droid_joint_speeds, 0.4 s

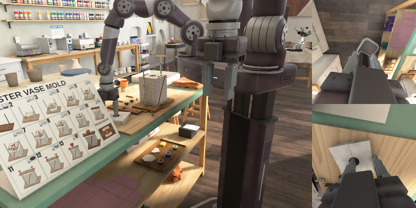R joints 23 50 24 89 1 17 -73, 421 -343 905, -1 1 -100, 74 -67 -1, 54. L joints 20 -3 28 113 0 43 0, 340 290 1156, -1 -1 -100, 35 -94 0, 42. Torso joints 846. Base. Camera 700 655 1307, -45 -83 -34, -88 48 -3

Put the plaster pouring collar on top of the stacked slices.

[-0.01, 0.05, 0.02, -0.03, -0.03, -0.05, 0.03, 0.42, 0.00, 0.00, 0.00, 0.00, 0.00, 0.00, 0.00, 0.55, 0.000, 0.000, 0.000, 0.000]
